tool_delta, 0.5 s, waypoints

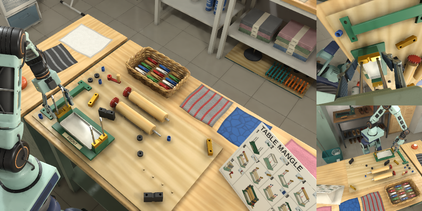R -405 1158 875, 28 93 -24, 65 0 76, 88. Base. Camera 1253, 3 79 61, 100 -3 0

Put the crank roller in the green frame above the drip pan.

R440502369500500500500 B500500500
